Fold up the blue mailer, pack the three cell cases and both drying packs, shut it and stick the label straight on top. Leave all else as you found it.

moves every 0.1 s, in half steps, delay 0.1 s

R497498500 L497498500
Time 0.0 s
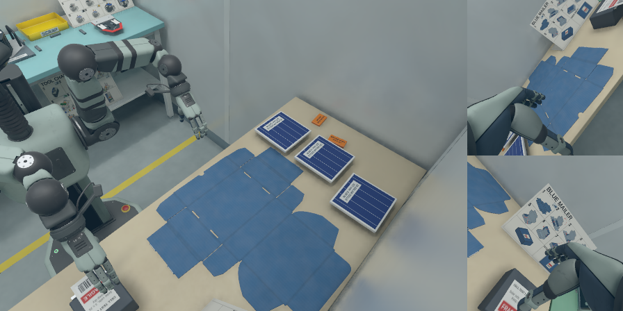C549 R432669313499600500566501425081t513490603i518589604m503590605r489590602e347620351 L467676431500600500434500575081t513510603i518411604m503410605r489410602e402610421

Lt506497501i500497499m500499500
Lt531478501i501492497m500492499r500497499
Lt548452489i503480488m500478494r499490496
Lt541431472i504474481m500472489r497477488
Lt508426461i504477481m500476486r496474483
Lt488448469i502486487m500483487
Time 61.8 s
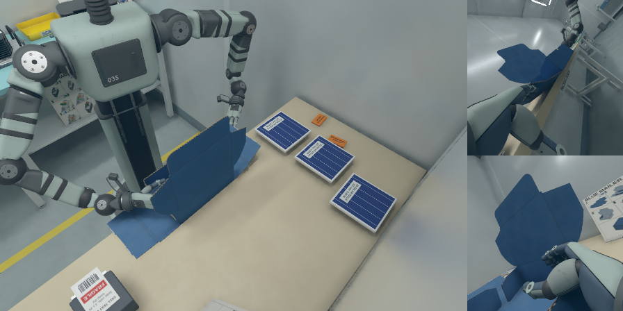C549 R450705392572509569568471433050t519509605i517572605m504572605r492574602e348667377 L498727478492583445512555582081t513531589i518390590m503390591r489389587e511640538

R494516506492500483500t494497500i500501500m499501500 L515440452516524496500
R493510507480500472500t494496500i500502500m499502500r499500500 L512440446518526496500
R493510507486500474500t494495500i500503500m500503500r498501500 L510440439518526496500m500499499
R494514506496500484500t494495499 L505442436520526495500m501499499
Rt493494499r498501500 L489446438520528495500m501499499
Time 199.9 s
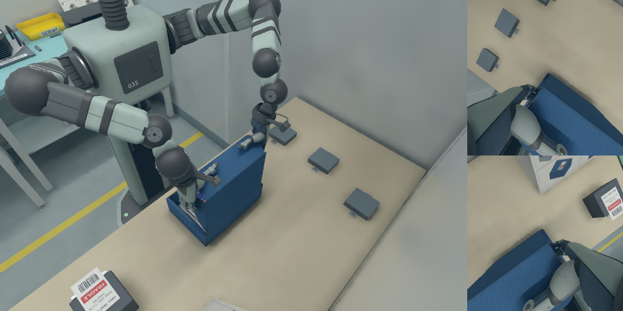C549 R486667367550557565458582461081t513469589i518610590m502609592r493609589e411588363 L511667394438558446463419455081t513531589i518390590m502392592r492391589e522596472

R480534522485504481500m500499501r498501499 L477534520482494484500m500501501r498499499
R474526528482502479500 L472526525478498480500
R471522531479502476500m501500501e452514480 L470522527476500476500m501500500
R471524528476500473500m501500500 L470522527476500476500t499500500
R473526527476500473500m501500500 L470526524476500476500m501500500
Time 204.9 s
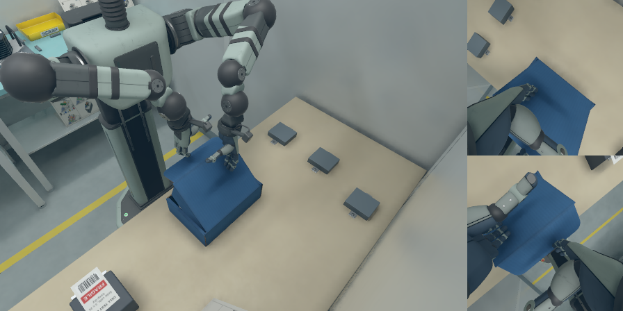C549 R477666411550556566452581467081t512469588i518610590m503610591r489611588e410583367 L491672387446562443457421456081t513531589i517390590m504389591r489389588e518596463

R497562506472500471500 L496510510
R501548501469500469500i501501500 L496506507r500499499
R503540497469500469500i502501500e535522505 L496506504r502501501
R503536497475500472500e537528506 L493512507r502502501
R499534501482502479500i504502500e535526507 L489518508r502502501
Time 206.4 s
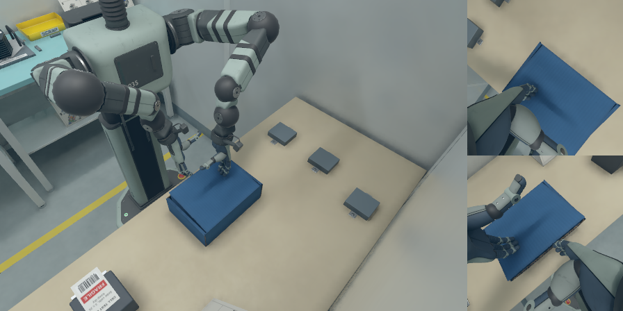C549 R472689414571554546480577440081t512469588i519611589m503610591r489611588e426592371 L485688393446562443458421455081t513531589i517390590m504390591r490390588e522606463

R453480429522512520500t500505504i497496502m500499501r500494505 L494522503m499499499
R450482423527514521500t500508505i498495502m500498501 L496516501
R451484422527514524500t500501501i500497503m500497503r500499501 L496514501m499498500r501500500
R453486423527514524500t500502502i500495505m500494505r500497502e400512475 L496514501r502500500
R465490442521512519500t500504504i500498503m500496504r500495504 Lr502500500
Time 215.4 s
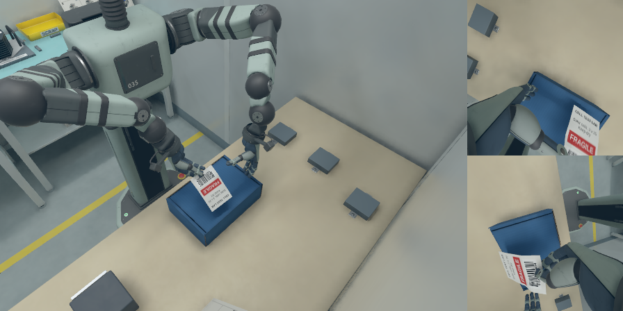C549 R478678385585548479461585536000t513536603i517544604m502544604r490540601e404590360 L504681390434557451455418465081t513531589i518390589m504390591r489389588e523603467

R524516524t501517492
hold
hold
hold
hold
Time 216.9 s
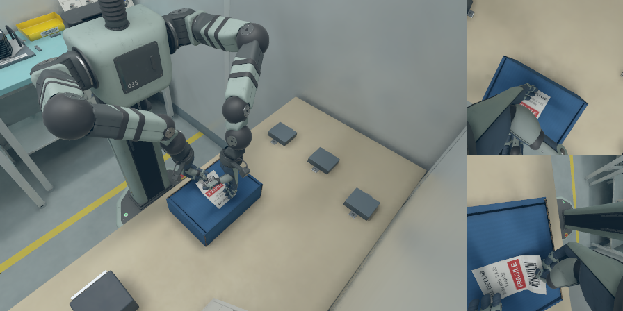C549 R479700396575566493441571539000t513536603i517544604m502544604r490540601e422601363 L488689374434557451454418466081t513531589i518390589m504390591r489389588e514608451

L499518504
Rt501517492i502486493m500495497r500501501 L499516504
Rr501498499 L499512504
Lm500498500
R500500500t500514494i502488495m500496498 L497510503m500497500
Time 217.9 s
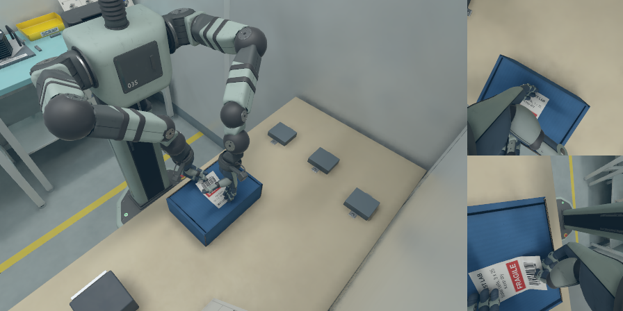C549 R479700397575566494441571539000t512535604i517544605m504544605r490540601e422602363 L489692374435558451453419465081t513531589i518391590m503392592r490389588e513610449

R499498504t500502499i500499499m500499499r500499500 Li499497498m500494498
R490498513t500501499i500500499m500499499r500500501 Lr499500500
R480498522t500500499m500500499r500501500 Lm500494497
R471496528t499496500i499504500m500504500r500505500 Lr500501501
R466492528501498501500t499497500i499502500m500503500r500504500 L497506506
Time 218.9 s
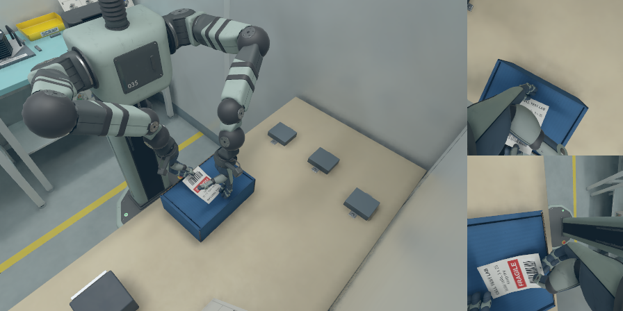C549 R468696399576565498439572531010t512529604i516552604m504552605r490549602e415598360 L485691377435558451453418466081t513531589i518389589m507390590r490389588e515610451

R466482466493482499500t500496501i502505501m499504501r499504501 L473508529i500499500
R468482464492482500500t500494500i501503500m499507500r500506501 L473508529i499500500m496494498
R468484464492482500500t500498500i501499501m499504500r500502500 L471508528501500504500i498501500m494495498
R468484462493484499500t500495500i500502501m500506500r500504500 L470506529i498501501m493495498
R469484460493484499500t500498500i500501500m500503500r500502500 L471506528i498501501m492495498
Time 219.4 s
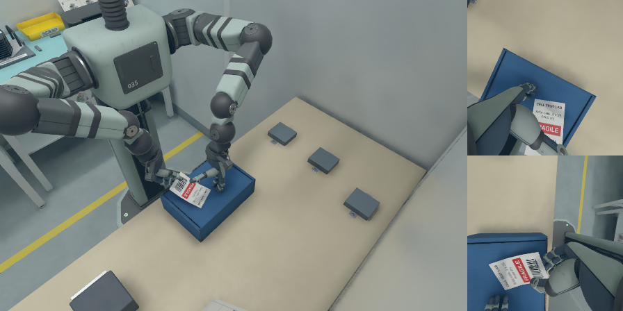C549 R459691389576564507435575515026t512521605i518560605m503560605r490558602e401593357 L479692382435558451452419466081t513531589i519388588m509389590r490389588e517610453

R468484462493482499500t500495500i500504500m500506500r500505500 L471506528i499501501m494495498
R468486462493482499500t500499500i500500499m500502500r500501500 L476500529m494495498
R468486462492482500500t500496500i500503500m501504499r500504500 L495468532i500501501m494495499
R471484462492482500500t500498500i500502500m501502499r500502500 L522436537
R469482463493482499500t500495500i500505500m501505499r500505500 L548436554m501502501
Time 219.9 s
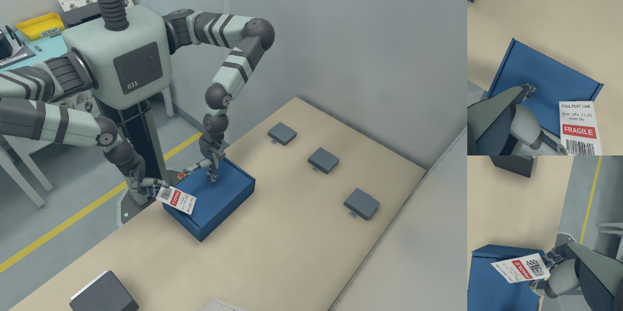C549 R449687377575564517435576498036t512516605i518563605m503566605r489563602e385591356 L475687390435558451453418466081t513531589i518390590m500384589r490389588e519608457

R469482463493484499500t500498500i500502500m500502500r500502500 L563458570m503505502
R469484463492484500500t500495500i500504500m500504500r500504500e452506502 L572474576e537492589
R469484463492482500500t500498500i500502500m500502501r500502500 L573480577e532498592
R471484462493482499500t500495500i500505500m500505501r500505500 L573482577m501501500e523498592
R471486464493484499500t501493500i500507500m500508500r500507500 L570484577
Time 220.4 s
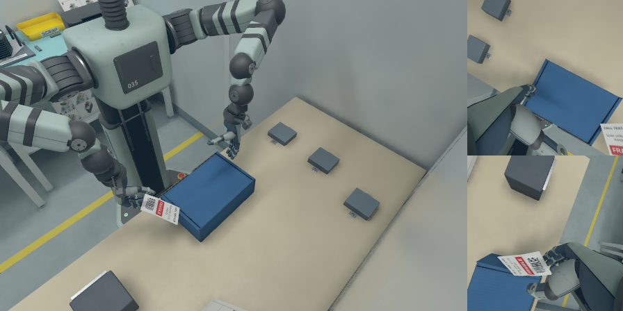C549 R441683367573564525438577482045t512512605i518568605m504571605r489568602e370592357 L493678409434557451454418466081t513531589i518390590m503389591r490389588e527602480

R480492480494490500500t501490500i500510500m499511499r500510500 L569484576
R493496496t500489500i500510500m499513499r500511500 L566484570
Rt500488500i500510500m500515499r500511500 L542490546
Rt500489499i500510499m500515498r500509500
Rt500490497i500510497m500515496r500510498
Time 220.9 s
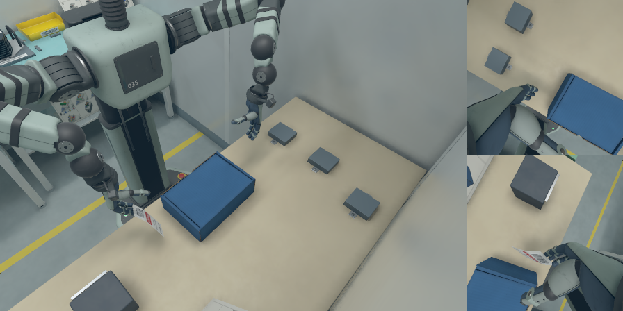C549 R438681363571565528440576476079t512496605i518585606m503590604r489584603e365593358 L508674425434557451454418466081t513531589i518390590m503389591r490389588e529601502

Rt500489495i500510495m500514494r500511496
Rt500492496i500507496
Rm500504497
R499498504m500499499
R499498504m500496501
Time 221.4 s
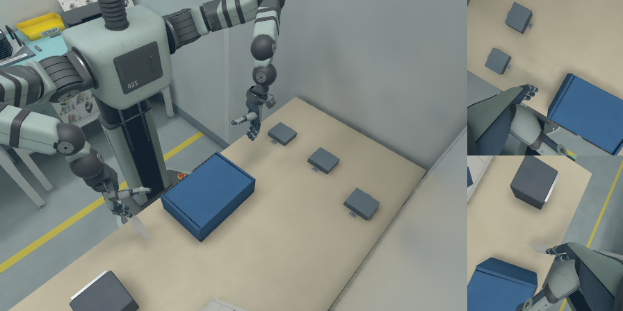C549 R438681363571564528440576476081t513484600i518593603m503606598r489596599e365593358 L508674424434557451454418466081t513531589i518390590m503389591r490389588e529601502

Rm500495502
Rm500495503
Rm500495503
Rm500495502
hold
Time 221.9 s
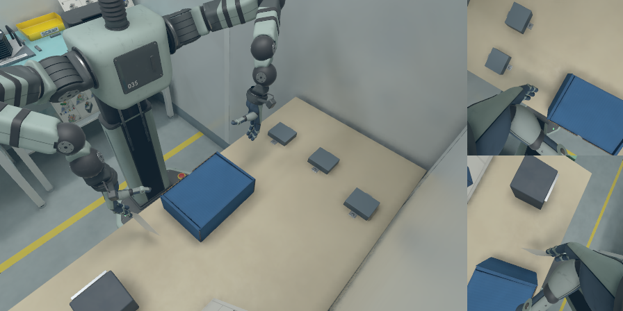C549 R438681363571564528440576476081t513484600i518593603m503599601r489596599e365592358 L508674424434557451454418466081t513531589i518390590m503389591r490389588e529601502

Rm501497501
hold
hold
hold
R497498503
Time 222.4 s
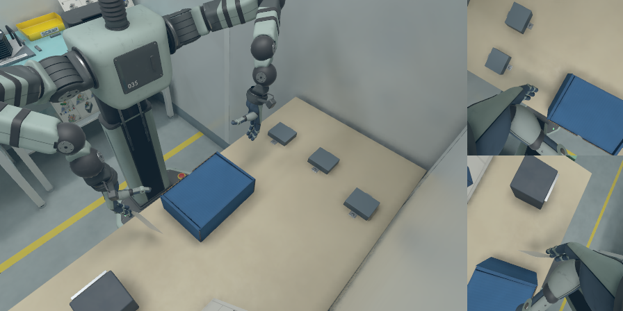C549 R438681363571564528440576476081t513484600i518593603m504594603r489596599e365592358 L508674424434557451454418466081t513531589i518390590m503389591r490389588e529601502

Rm499500500
hold
Rm499501500
hold
Ri500503498
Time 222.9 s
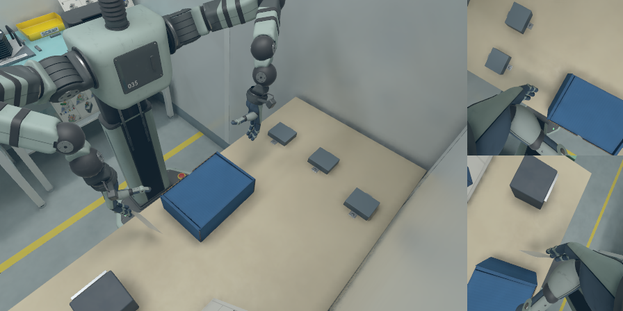C549 R438681363571564528440576476081t513484600i518593603m503595603r489596599e365592358 L508674424434557451454418466081t513531589i518390590m503389591r490389588e529601502

Ri500503498m500501499
hold
R500496503500498500500
R499488504500492500500
R499478504500484500500
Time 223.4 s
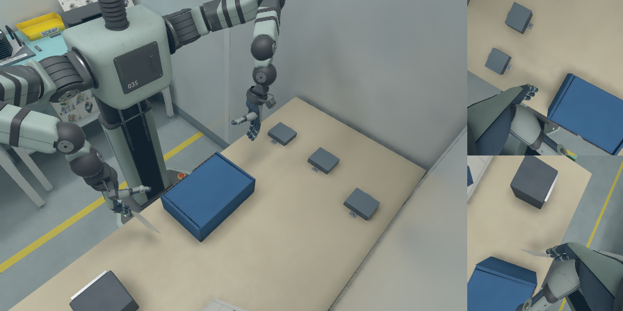C549 R438681363571564528440576476081t513484600i518593603m503596602r489596599e365592358 L508674424434557451454418466081t513531589i518390590m503389591r490389588e529601502

R499470507500476500500
R499464510500468500500
R497456511500460500500
R498454513500454500500m501499500
R497454514500448500500
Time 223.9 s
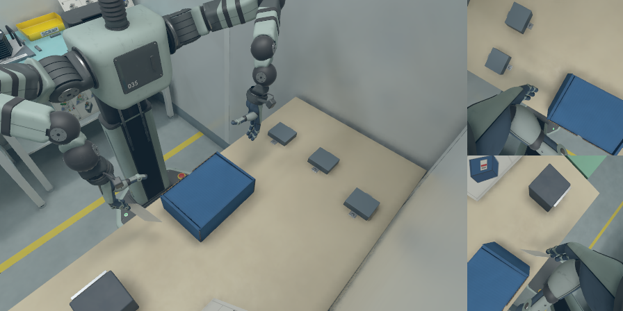C549 R437673365562564545448577462081t513484600i518593603m503596602r489596599e363588361 L508674424434557451454418466081t513531589i518390590m503389591r490389588e529601502

R497458514500446500500
R503464517500444500500m500500501
R508470520500444500500
R517476523500444500500
R520484523499446501500
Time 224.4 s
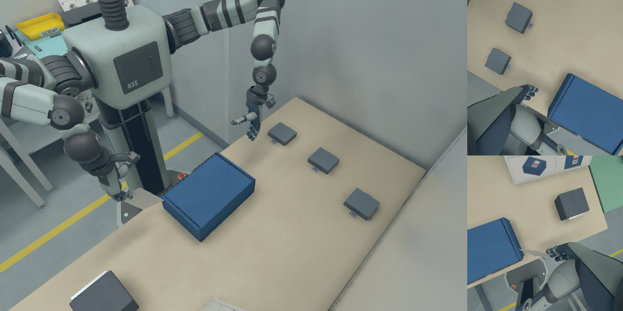C549 R437662371528564571477577440081t513484600i518593603m504595603r489596599e368580365 L508674424434557451454418466081t513531589i518390590m503389591r490389588e529601502

R521490521499446501500
R521494521500444500500i500503498
R520496520500446500500i500503498
R518496519500446500500e558490508
R518498519500444500500m499500499
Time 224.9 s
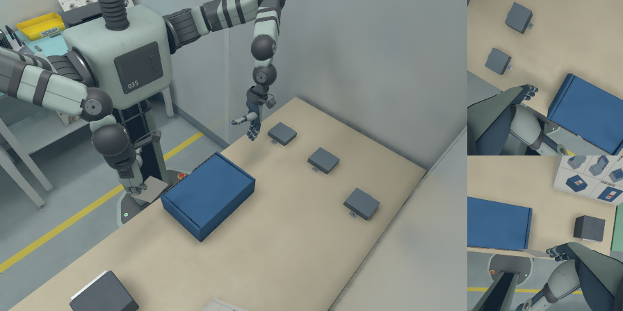C549 R442659376489565575509576436081t513484600i518593603m504595603r489596599e383574368 L508674424434557451454418466081t513531589i518390590m503389591r490389588e529601502

R517500517500446500500
R518498516500446500500
R517498514499446501500
R517500514494444500500
R515500516492444500500
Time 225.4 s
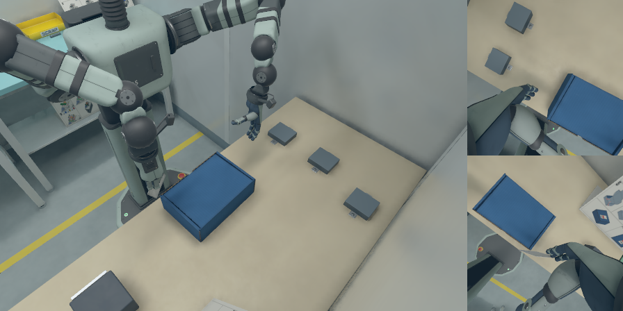C549 R446659379452565559540576449081t513484600i518593603m503595602r489596599e399570374 L508674424434557451454418466081t513531589i518390590m503389591r490389588e529601502

R517500514492444500500 L499498501
R515500513492446500500
R515502510490446499500m501500501
R515502507492444497500
R514502506492444497500
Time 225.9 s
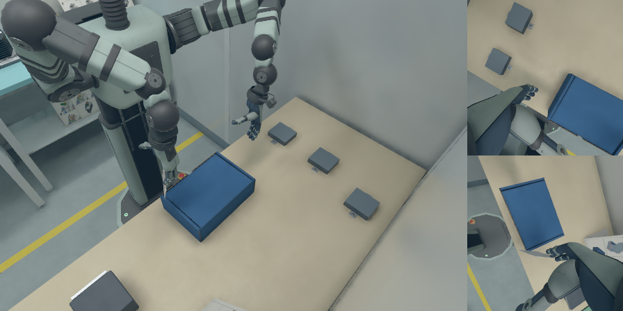C549 R450660381431569522562572470081t513484600i518593603m503596602r489596599e410566384 L508674424434557451454418466081t513531589i518390590m503389591r490389588e529601502

R516502504492444494500
R516502504492444494500
R517502503493446496500e513498518
R518504502494446494500e510498513
R520504497496446493500
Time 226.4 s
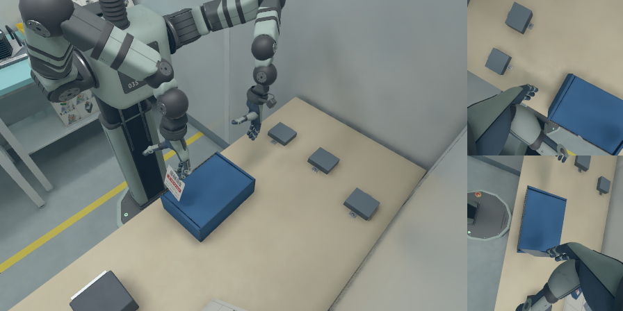C549 R456661381434572480573568502081t513484600i518593602m504595603r489596599e415564393 L508674425434557451454418466081t513531589i518390590m503389591r490389588e529601502

R520502495494444491500m499500499
R521504496496444490500
R523504497497444491500
R526504495497444491500
R527504493497444491500
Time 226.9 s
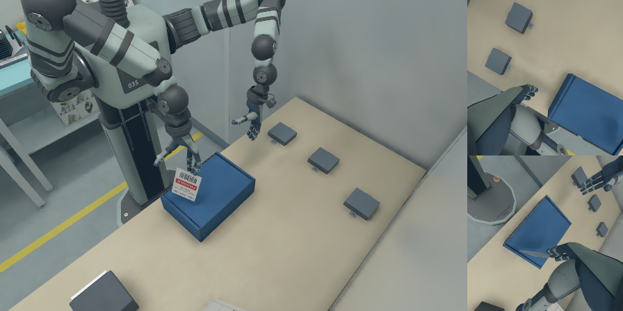C549 R464662379460575448567563538081t513484600i518594602m503595602r489596599e416563396 L508674424434557451454418466081t513531589i518390590m503389591r490389588e529601502

R530504493500446492500 L500500492
R533504493501444490500 L503500469
R534504492501444490500m501501500 L505502451500498500500
R534504492503444492500 L506504443
R535504493503446492500e503518472 L508504445
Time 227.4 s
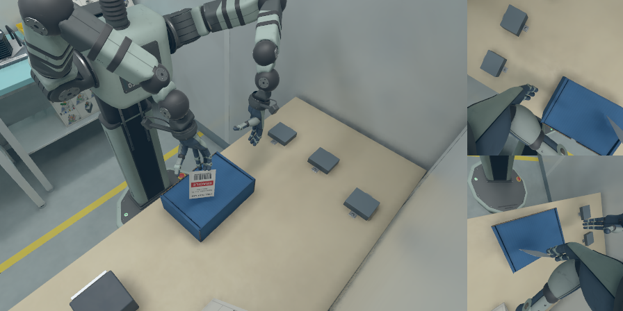C549 R474664377497577437544558569081t513484600i518594602m503596602r489596599e415564393 L509675417434557451455418465081t513531589i518390590m503389591r490389588e529600495

R537504497503448492500e506520472 L509502446499498499500
R534504497503454494500e510520476 L509502446
R530502499503460494500m500499501 L506502446500498500500
R523502500503470497500 L508502448
R514502500503478497500 L509502446500498500500
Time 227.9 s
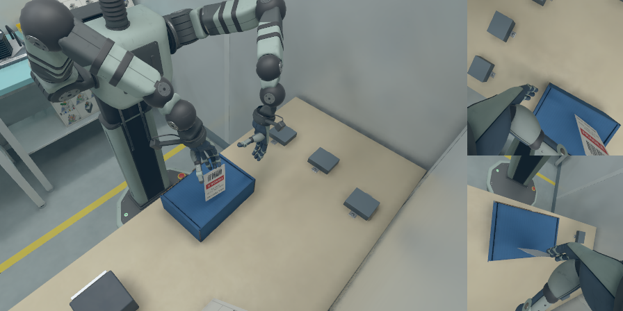C549 R485665376528579445513553584081t513484600i518594602m504596602r489596599e417568387 L512676402435557450455418465081t513531589i518390590m503389591r490389588e527601481

R511500500501484496500 L506502455499498499500
Rm499500500 L500500477
R499498501500498500500 L499498496
hold
hold
